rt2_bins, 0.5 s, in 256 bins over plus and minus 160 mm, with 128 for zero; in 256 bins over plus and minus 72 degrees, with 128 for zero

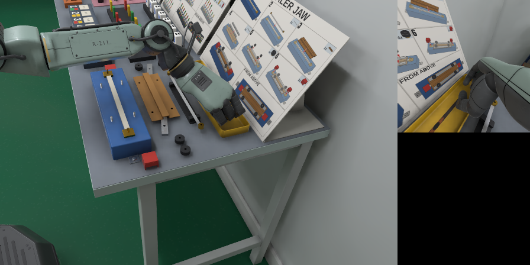R 811 -177 830, 49 5 -87, 18 -98 4, 8, tips 22 37 128, 24 76 131, 8 52 89, -14 49 86. Base. Camera 375 -690 1361, 42 61 -68, 86 -51 7

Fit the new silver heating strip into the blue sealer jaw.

0 110 158 134 119 145 165 255 128 133 126 129 122 126 128 128 126 128 128 125 128 128 128
